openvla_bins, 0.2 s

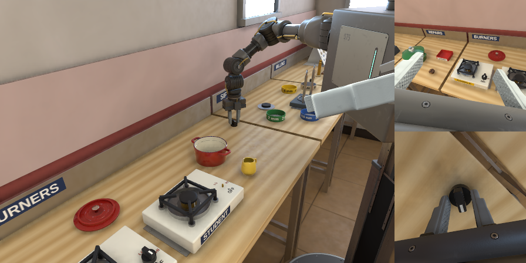R 192 -56 1391, 6 89 45, 95 -18 24, 33. L 130 -30 280, -91 23 34, 32 -11 94, 110. Camera 1464, -6 -89 -45

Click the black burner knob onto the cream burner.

128 128 128 128 128 128 0 128 128 128 128 128 128 255
